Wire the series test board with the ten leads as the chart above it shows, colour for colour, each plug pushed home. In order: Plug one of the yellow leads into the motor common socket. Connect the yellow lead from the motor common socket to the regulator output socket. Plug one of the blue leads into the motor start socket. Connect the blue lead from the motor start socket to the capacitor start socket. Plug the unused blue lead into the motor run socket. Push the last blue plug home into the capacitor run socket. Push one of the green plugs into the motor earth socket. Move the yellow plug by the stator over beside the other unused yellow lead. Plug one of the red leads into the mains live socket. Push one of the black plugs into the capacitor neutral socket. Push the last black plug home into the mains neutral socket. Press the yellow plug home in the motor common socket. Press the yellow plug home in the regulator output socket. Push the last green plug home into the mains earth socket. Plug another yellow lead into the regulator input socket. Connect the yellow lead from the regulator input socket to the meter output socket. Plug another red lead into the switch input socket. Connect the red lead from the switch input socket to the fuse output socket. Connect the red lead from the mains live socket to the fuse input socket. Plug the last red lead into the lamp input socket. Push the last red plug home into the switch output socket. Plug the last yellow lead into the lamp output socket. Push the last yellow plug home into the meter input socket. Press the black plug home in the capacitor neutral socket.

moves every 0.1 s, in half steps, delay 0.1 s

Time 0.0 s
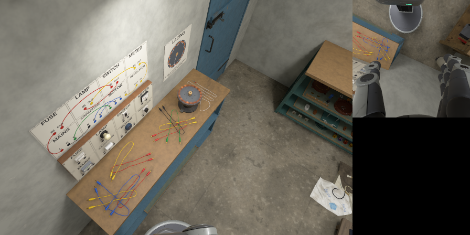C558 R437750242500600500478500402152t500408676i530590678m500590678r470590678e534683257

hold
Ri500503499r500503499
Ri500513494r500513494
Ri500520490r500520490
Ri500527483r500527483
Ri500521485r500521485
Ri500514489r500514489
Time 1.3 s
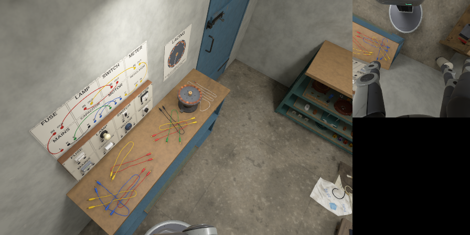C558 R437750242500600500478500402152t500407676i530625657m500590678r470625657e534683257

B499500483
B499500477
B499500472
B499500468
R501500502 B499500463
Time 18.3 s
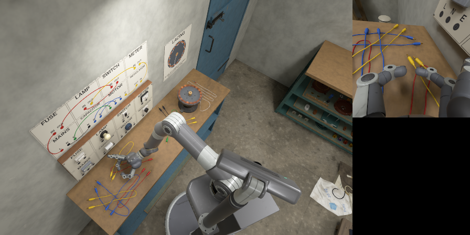C558 R437880373428552454439484578019t500477658i530624657m500520660r470624657e518751393

R494502496500498500500t500501500m500499500
R484506491500496500500t500503499i500498502m500496498r500498502
R473510485500492500500t500501500i500500499m500499500r500500499
R465512482500490500500t500501500
R465516482500490500500
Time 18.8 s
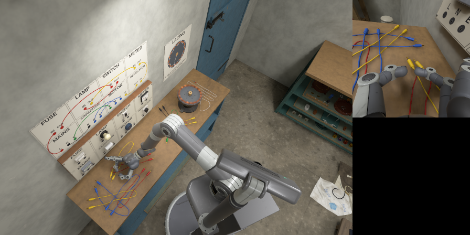C558 R432882370430552451436484575016t500479657i530623659m500518659r470623659e516753392

R472520483500492500500i500503497r500503497
R483520489i500503497r500503497
R494520496i500503497r500503497
R499514498
R500508500i500503497r500506495
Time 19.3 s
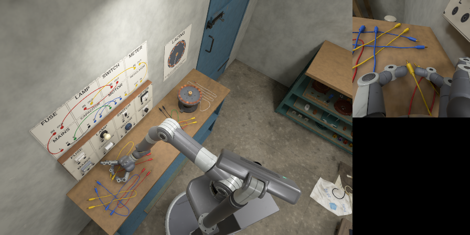C558 R427887367433552448432484572016t500479658i530619662m500518660r470618662e512761390

R498504501i500503497
Ri500503497r500505496
Rr500503497
Ri500505496
Rr500501499
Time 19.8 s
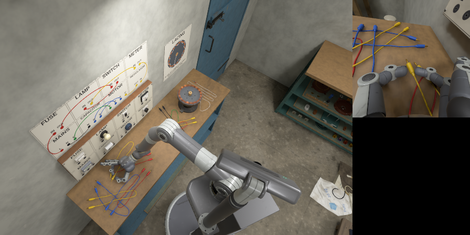C558 R427888367432552448432484572016t500479658i530616665m500518660r470624658e512762390

hold
Rt500492500i500505496m500509500
Rt500485501i500505496m500515500
R498500501
R496500501t500491501
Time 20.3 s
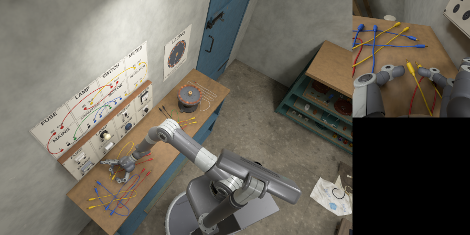C558 R427888367432552448432484572035t500470658i530623658m500528660r470625657e512762390

R496500501i500502498
R496502501
R496502501m500501500
R496502501i500503497
R494504502t500500499
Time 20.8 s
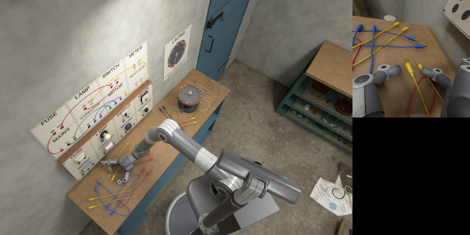C558 R426888368433552448432484572046t500464659i530623659m500533660r470625657e512762390

R494504502
R494504502
Rm500502501
hold
Rt500501500
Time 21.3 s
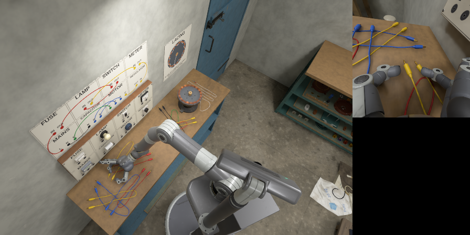C558 R425888368432552448432484572046t500464658i530622659m500533659r470625657e511763389

hold
R500500500t500507500i500502498m500493501
R500494500t500511500m500489501
R502492499t500512500m500488500
R504492499t500501500m500498499
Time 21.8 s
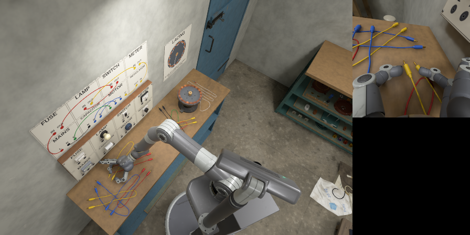C558 R425887368432552448432484572031t500471658i530622660m500525660r470625657e511762389

Rt500505498i500500499m500492496r500496504
R504498499t500501500i500503497m500496500r500500499
R504500499t500502500r500501499
R504500499t500503501
R502504499t500501500m500499500r500501499
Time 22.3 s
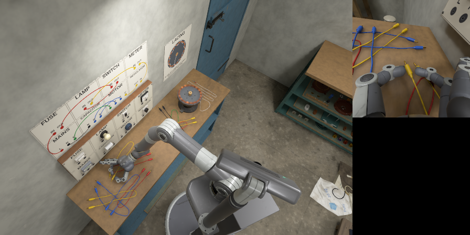C558 R426887368432552448432484572020t500475658i530620661m500519660r470624657e512761389

R500508500t500506497i500502498m500490495r500495504
R500510500t500503499i500504496m500500501r500500501
R502512499t500504499i500503497m500496499r500499501
Rt500500501i500505496m500505502r500502498
R501506502
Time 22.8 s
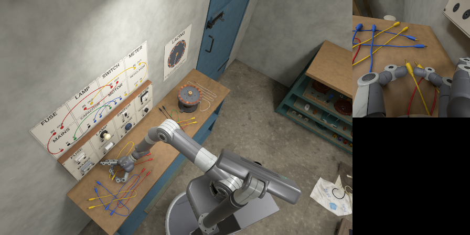C558 R426889367432552448432484572011t500480657i530619662m500514659r470623658e512763390

Rt500499501e495502493
Ri500504496m500502501
Rt500500501r500501500
Ri500503497
Ri500504496
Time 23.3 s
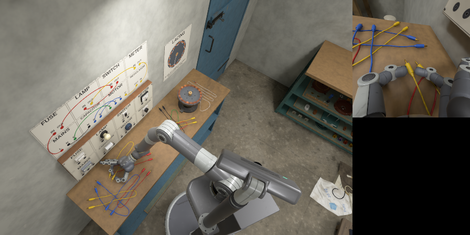C558 R426889367433552448432485572016t500479658i530622660m500518660r470626656e511763389

hold
hold
hold
hold
hold
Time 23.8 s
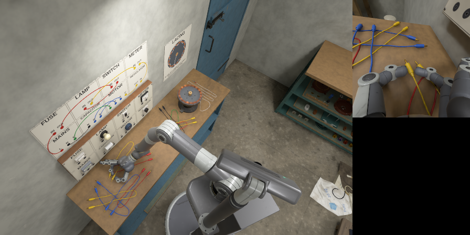C558 R426889367433552448432485572016t500479658i530622660m500518660r470625657e511763389

Rt500505500i500503497m500495500
hold
Rt500505500m500495500
Rt500499500m500495500
Rt500503497i500503498m500493496r500498501
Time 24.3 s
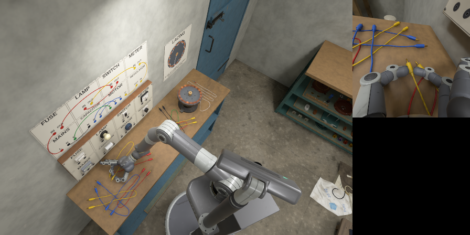C558 R426889367433552448432485572009t500482658i530621660m500514660r470625657e511763389

Rt500509494i500499500m500485490r500495504
Rt500515491i500495504m500479485r500492507
Rt500515491i500492506m500480487r500491507
R504502499t500517490i500492506m500479487r500491507
R507496495i500492506r500491507
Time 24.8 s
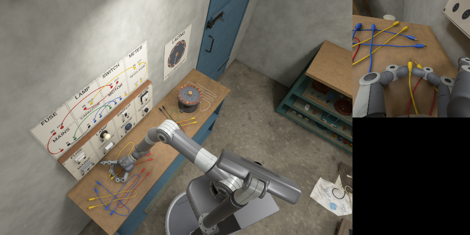C558 R426889368432552449433483572006t500482658i530616664m500511658r470619662e511763389

R512490491t500517489i500492505
R517486489i500492505r500492506
R513486490i500492505m500478486
R509492494t500514490i500492505m500481489r500496502
Rt500511493i500491504m500486493r500497502
